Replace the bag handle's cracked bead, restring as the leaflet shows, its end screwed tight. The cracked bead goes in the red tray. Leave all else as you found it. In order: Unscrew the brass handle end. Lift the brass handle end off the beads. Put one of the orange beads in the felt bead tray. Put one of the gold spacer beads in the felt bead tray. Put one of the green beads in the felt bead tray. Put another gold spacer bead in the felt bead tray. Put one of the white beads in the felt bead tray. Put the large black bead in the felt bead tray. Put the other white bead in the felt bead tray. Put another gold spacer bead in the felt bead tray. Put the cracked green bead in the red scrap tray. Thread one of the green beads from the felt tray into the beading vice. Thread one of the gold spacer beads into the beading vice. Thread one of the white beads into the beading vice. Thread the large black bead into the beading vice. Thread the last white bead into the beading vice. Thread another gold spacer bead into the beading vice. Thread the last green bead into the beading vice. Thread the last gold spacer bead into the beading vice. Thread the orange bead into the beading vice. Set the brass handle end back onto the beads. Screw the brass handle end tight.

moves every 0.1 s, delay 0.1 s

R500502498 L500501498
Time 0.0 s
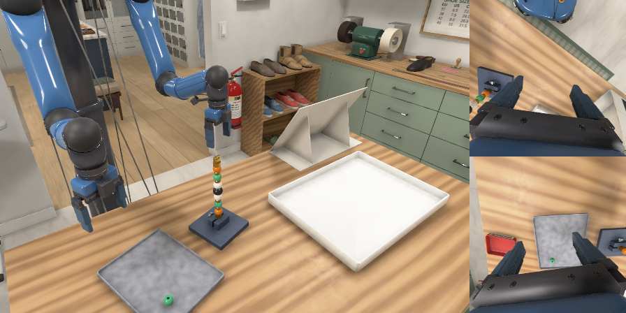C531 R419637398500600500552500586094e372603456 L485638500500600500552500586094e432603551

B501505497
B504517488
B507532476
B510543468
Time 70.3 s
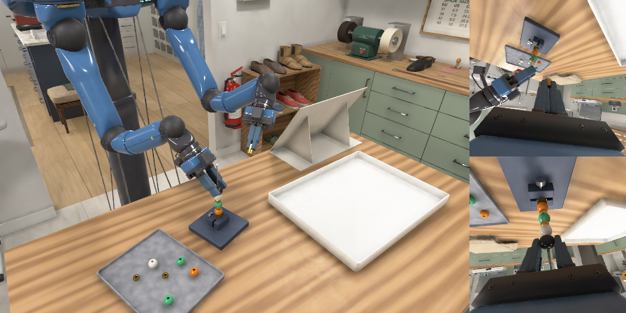C531 R489645435560573467548500588028e393634495 L512625463475567430594500466005e476620554

R500483500
R500471500
R500463500
R500459500
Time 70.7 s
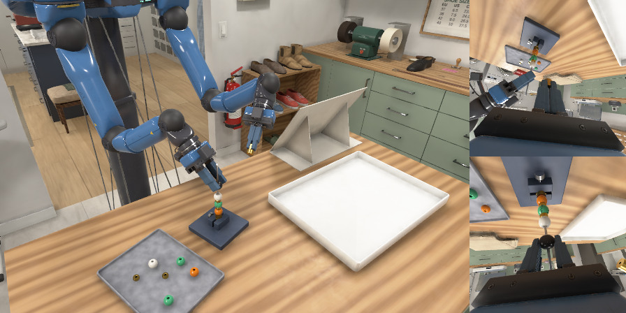C531 R489638435560573467548500588028e395633493 L512625463475567430594500466005e476620554

R500459500
R500459500
R497462499
R485478489
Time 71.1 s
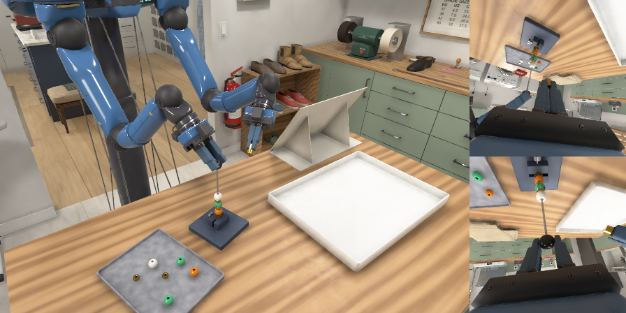C531 R489620435560573467548500588028e403628488 L512625463475567430594500466005e476620554

R473497479
R469517476
R472531478
R476538481
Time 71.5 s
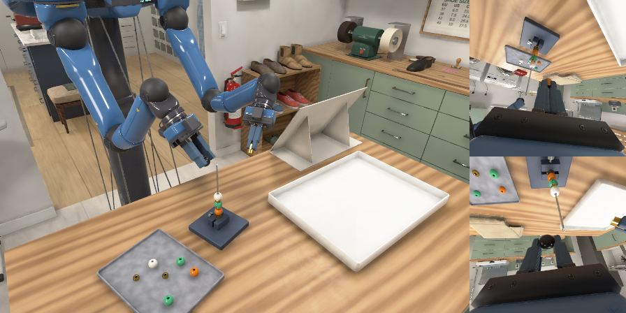C531 R480618428560573467548500588028e399629485 L512625463475567430594500466005e476620554

R478540484
R479542484
R479542484
R478542484
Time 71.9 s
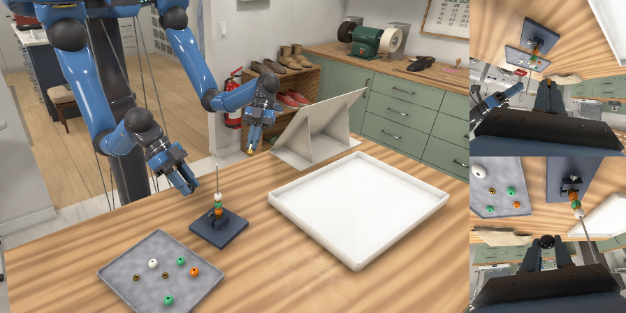C531 R470636419560573467548500588028e388634489 L512625463475567430594500466005e476620554

R478541484
R478541484
R479541484500500500500
R482540487
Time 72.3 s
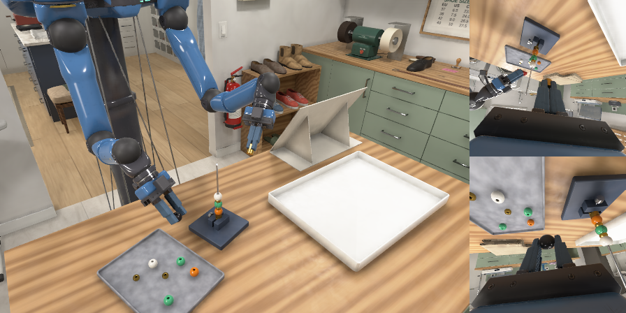C531 R460654412560573468548500588028e380636492 L512625463475567430594500466005e476620554

R486539490
R490537493
R494532496
R497522499
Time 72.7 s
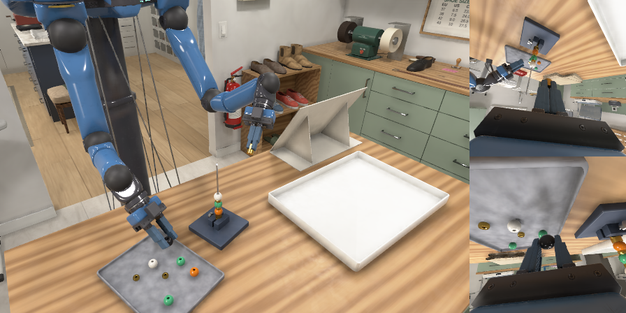C531 R454672407560573468548500588028e377637494 L512625463475567430594500466005e476620554

R499512500500500500514
R500505501
R500501500
hold
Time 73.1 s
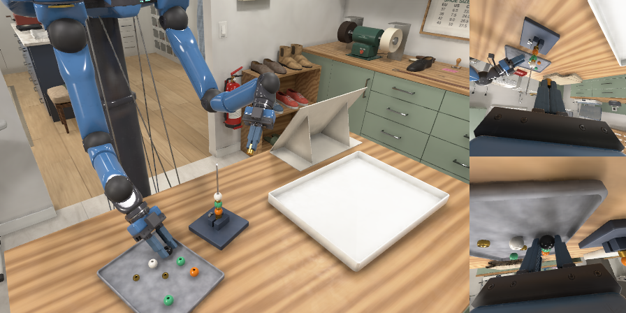C531 R454679407560573468548500588028e377637494 L512625463475567430594500466005e476620554

R500500500
hold
hold
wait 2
R502487503
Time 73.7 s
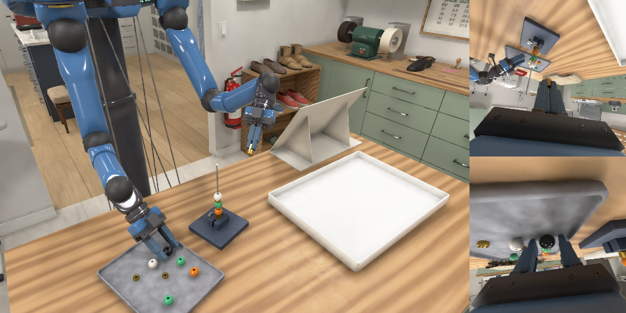C531 R454679407560573468548500588042e377637494 L512625463475567430594500466005e476620554

R505474507
R512470518
R519472529
R524474535
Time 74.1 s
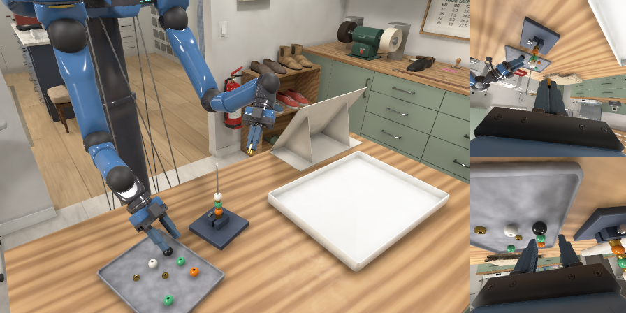C531 R456670411560573468548500588042e377638495 L512625463475567430594500466005e476620554

R525477537
R525478536
R526478536
R528478533
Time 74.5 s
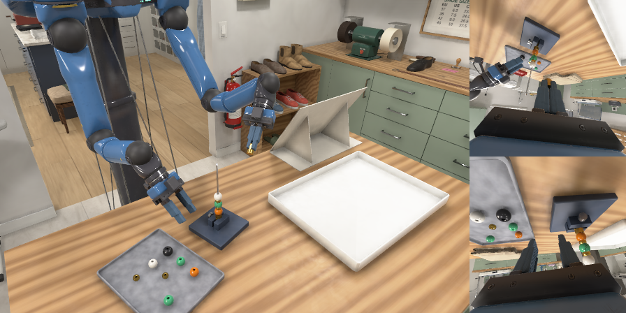C531 R467660427560573467548500588042e378638500 L512625463475567430594500466005e476620554

R531480528
R534486514
R535491499
R527496493500500500500 L500500500
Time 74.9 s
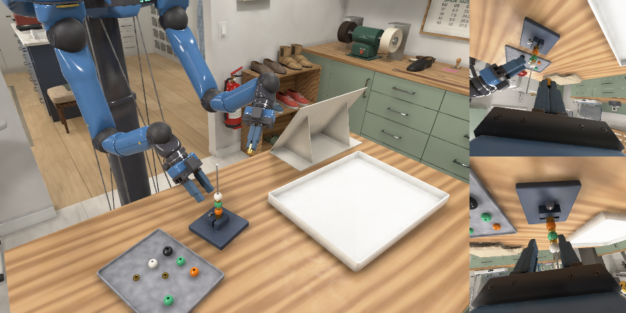C531 R480651438560573467548500588042e384637500 L512625463475567430594500466005e476620554

R516499493500500500476
R507500495
R503499498
hold
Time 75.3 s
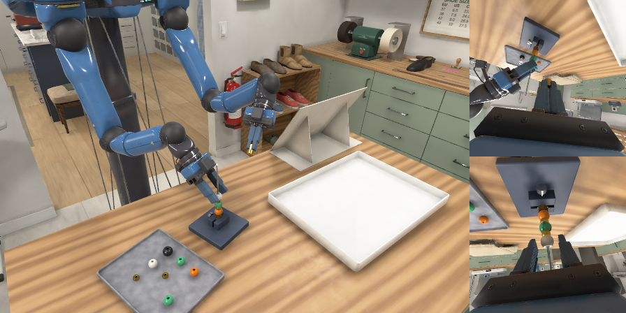C531 R489651435560573467548500588042e391635496 L512625463475567430594500466005e476620554

hold
hold
hold
R500499500500500500492
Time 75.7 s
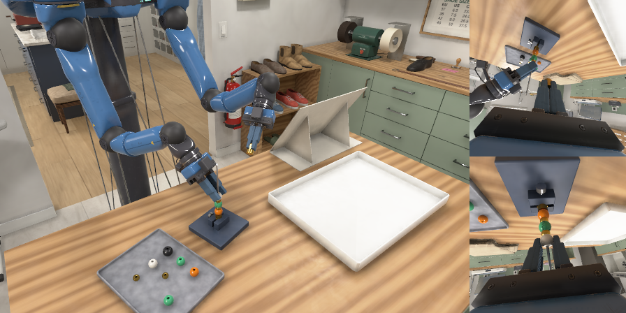C531 R489650435560573467548500588023e391635496 L512625463475567430594500466005e476620554

hold
hold
hold
R500491500
R499480500
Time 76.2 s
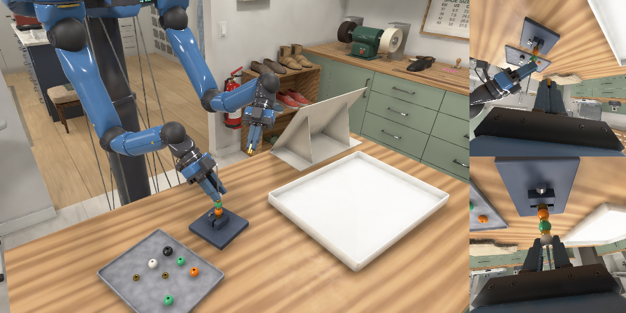C531 R489650435560573467548500588023e391635496 L512625463475567430594500466005e476620554

R499467500
R500457500
R500453500500500500504
R500452500
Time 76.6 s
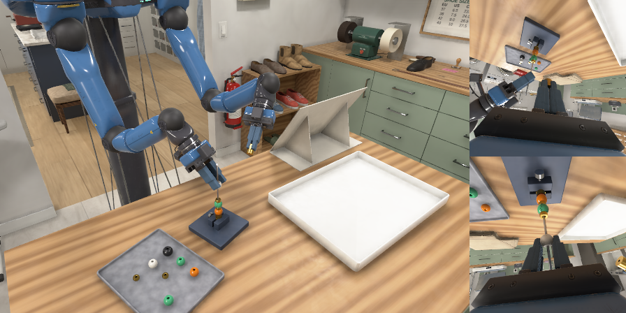C531 R489637435560573467548500588023e395633493 L512625463475567430594500466005e476620554

R500452500
R498456499
R484474491
R469494483
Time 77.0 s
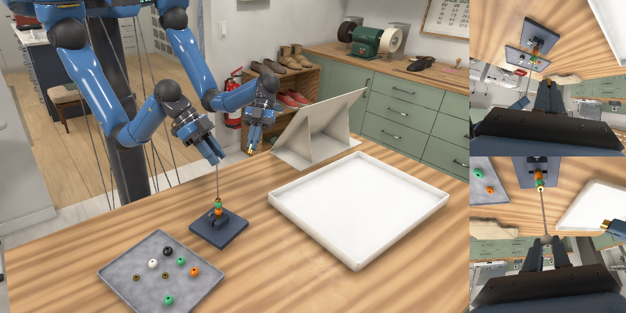C531 R489616435560573467548500588023e404627487 L512625463475567430594500466005e476620554

R463513480
R463526481
R466532482
R469534484
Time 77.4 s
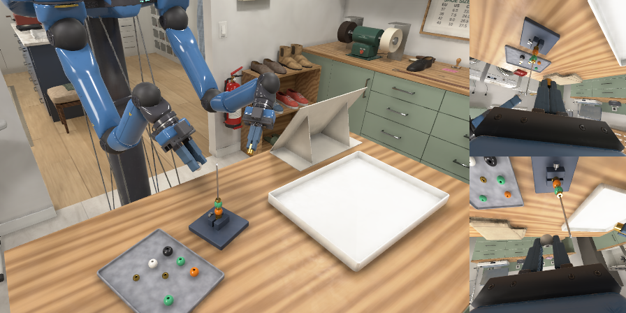C531 R474620427560573467548500588023e395631486 L512625463475567430594500466005e476620554

R471536484
R471536484
R470535484
R469535484
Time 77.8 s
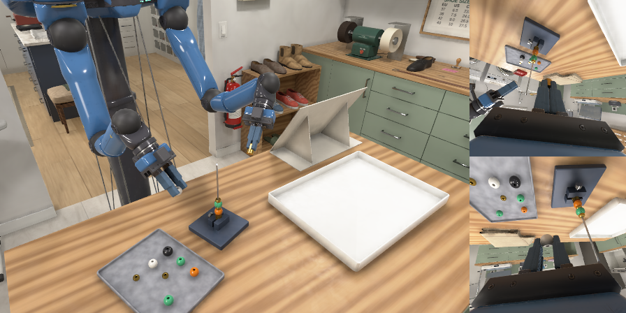C531 R461636419560573468548500588023e383636491 L512625463475567430594500466005e476620554

R469535484
R469535484
R470535484
R471536485
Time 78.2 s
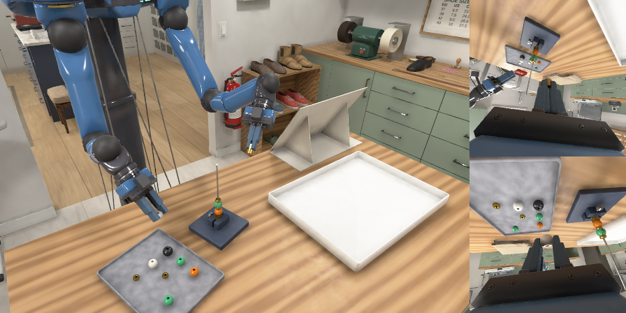C531 R447652412560573468548500588023e375638496 L512625463475567430594500466005e476620554

R474536486
R479536489
R486535493
R492531497
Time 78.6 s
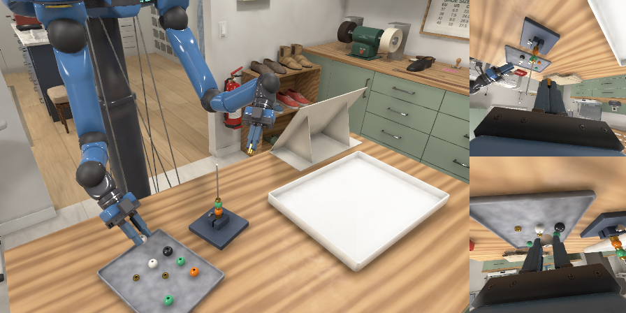C531 R436668405560573468548500588023e371639498 L512625463475567430594500466005e476620554

R496522499
R499512500500500500519
R500505500
hold
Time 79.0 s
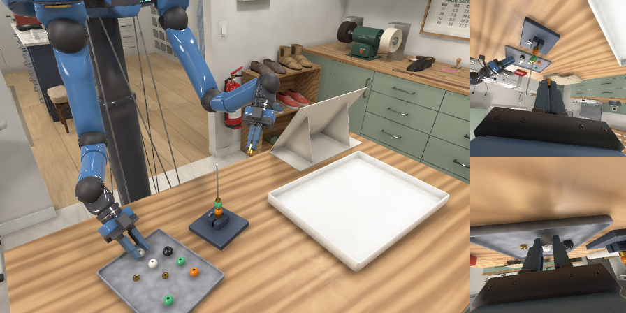C531 R434679405560573468548500588023e371639498 L512625463475567430594500466005e476620554

R500500500
hold
hold
hold
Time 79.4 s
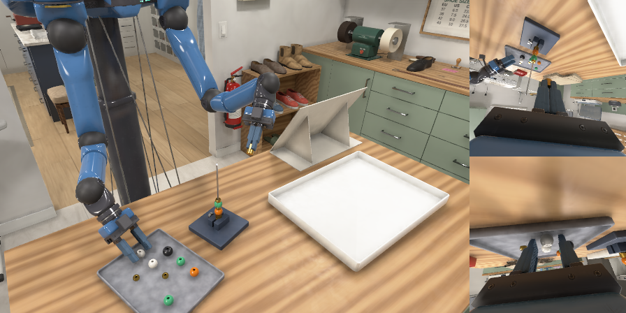C531 R434679404560573468548500588042e371639498 L512625463475567430594500466005e476620554

hold
R502487503
R507474507
R519473516
R530478526
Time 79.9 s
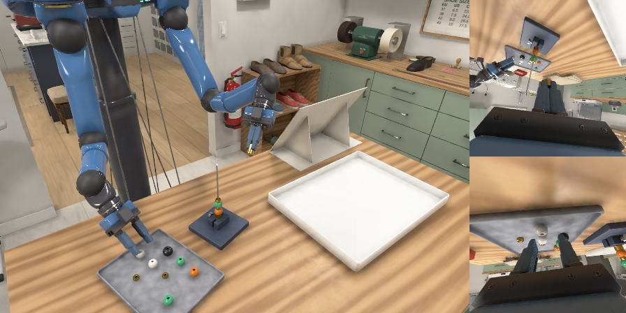C531 R437672407560573467548500588042e371639499 L512625463475567430594500466005e476620554

R536481531
R537482532
R537484531
R537485531
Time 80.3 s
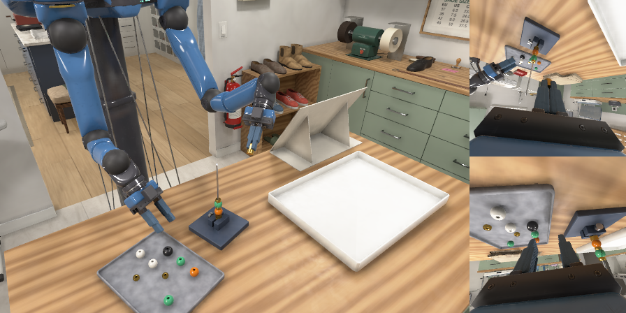C531 R452664420560573467548500588042e372639503 L512625463475567430594500466005e476620554

R537484531
R537484531
R539484528
R540486522
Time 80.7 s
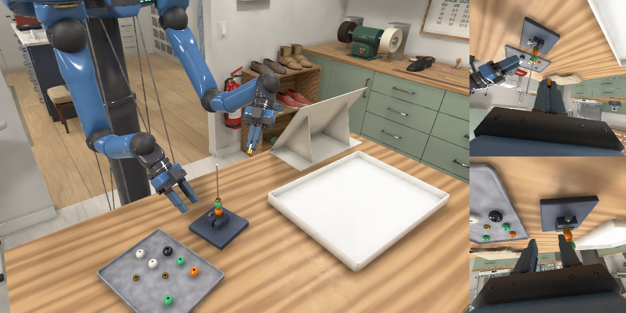C531 R469657434560573467548500588042e375639503 L512625463475567430594500466005e476620554

R540490509
R538494497
R528497492
R517499493500500500469
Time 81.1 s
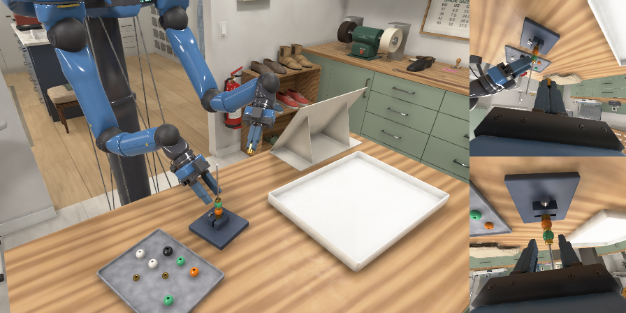C531 R486653437560573467548500588042e386637499 L512625463475567430594500466005e476620554

R508499496
R502499498
R500499499
hold
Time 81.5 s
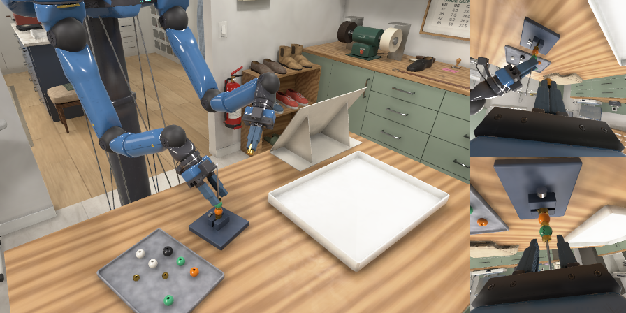C531 R489653435560573467548500588029e391635496 L512625463475567430594500466005e476620554

hold
hold
hold
R500500501500500500493
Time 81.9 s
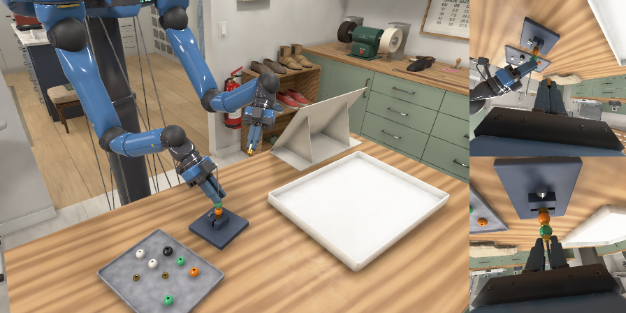C531 R489653435560573467548500588016e391635496 L512625463475567430594500466005e476620554

hold
hold
hold
R500491500
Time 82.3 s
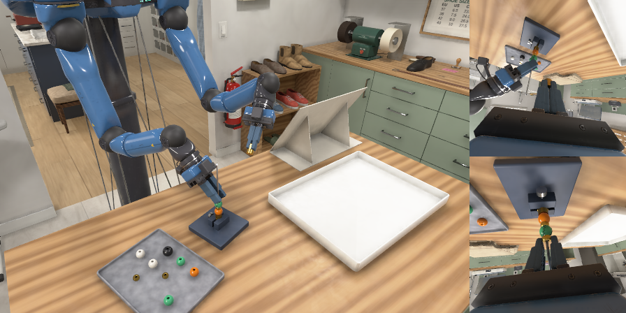C531 R489653435560573467548500588016e391635496 L512625463475567430594500466005e476620554

R500479500
R500464500
R499454500
R500449500
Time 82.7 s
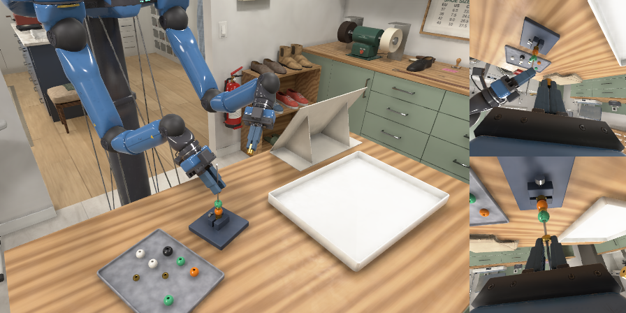C531 R489641435560573467548500588016e393634495 L512625463475567430594500466005e476620554

R500450500
R500450500
R497453499
R483472492
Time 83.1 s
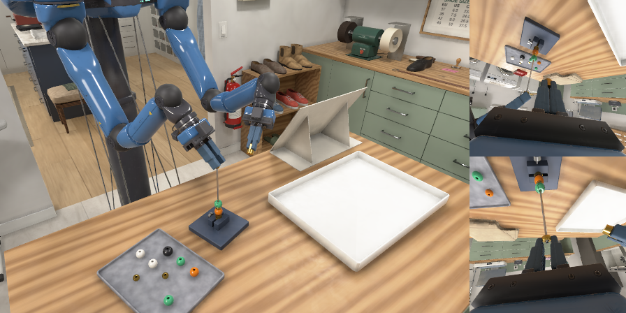C531 R489619435560573467548500588016e402629489 L512625463475567430594500466005e476620554

R467495486
R462517485
R465531486
R469538487
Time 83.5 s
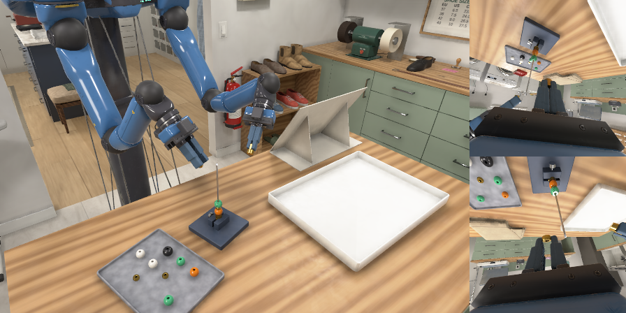C531 R476620430560573468548500588016e398630486 L512625463475567430594500466005e476620554

R471540488
R472541489
R473541489
R472541489
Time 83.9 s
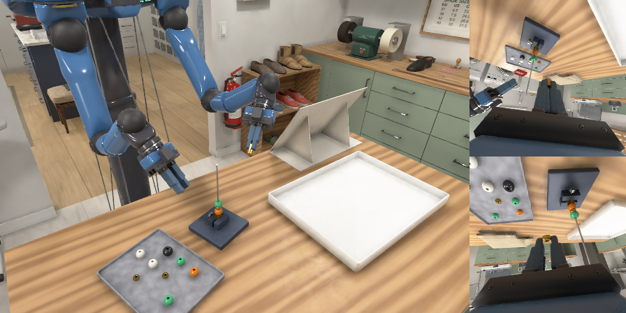C531 R463638424560573468548500588016e384636493 L512625463475567430594500466005e476620554

R471541488
R472541488
R473541489
R476540491
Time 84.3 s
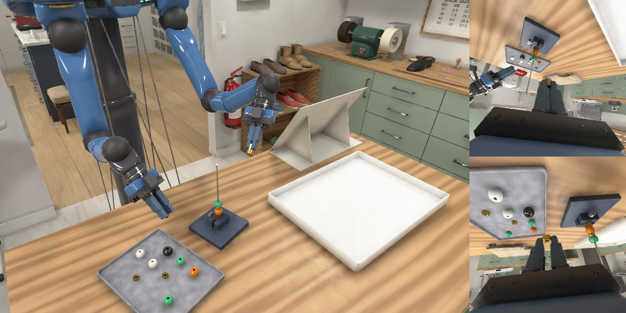C531 R451657418560573468548500588016e374639500 L512625463475567430594500466005e476620554

R480539493
R486538495
R492534497
R497523499
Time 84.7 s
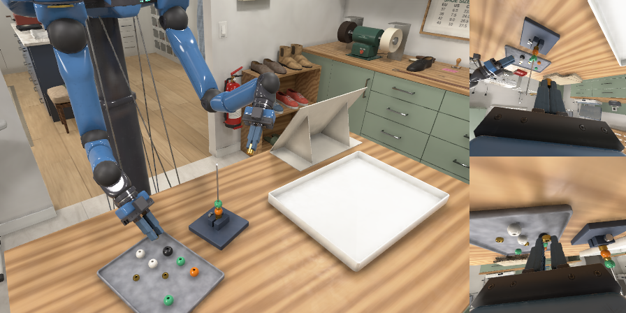C531 R443674415560573468548500588016e370640504 L512625463475567430594500466005e476620554

R499513500500500500526
R499506500
hold
R500500501
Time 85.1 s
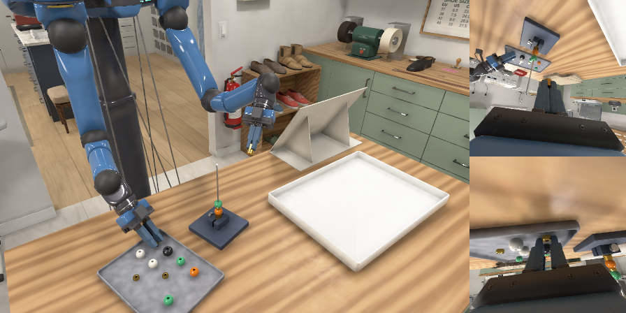C531 R443679415560573468548500588016e370640505 L512625463475567430594500466005e476620554

hold
hold
hold
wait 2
R502487502
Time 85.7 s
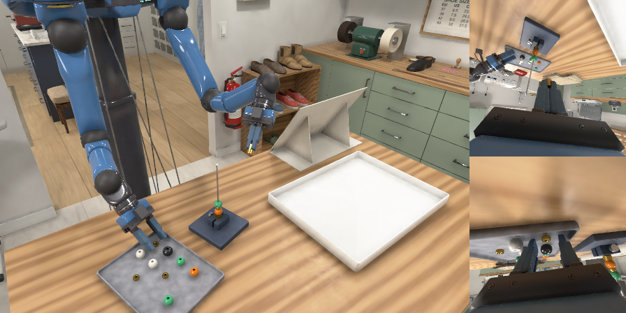C531 R443679415560573467548500588042e370640505 L512625463475567430594500466005e476620554

R507475505
R519474514
R530478523
R536481527
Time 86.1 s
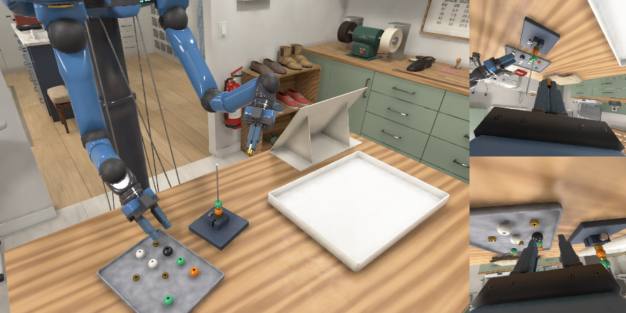C531 R449670420560573467548500588042e370640505 L512625463475567430594500466005e476620554

R537483528
R537484528
R538484528
R539486524
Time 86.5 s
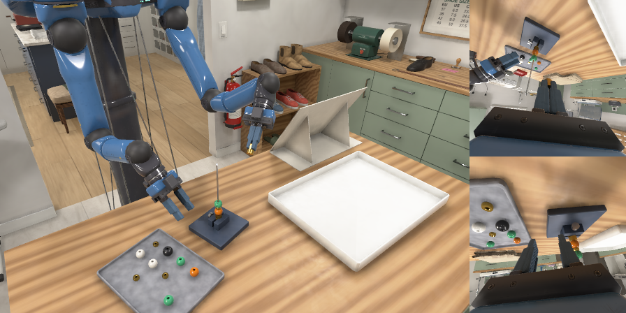C531 R465663432560573467548500588042e373640505 L512625463475567430594500466005e476620554

R540488518
R540491506
R537494495
R526497491
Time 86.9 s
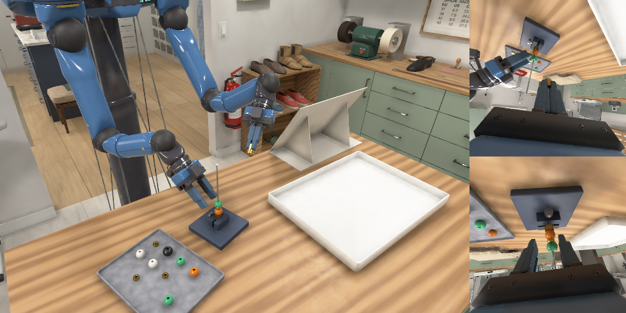C531 R483658438560573467548500588042e382638501 L512625463475567430594500466005e476620554

R515499493500499500476
R507499496
R503499499
hold
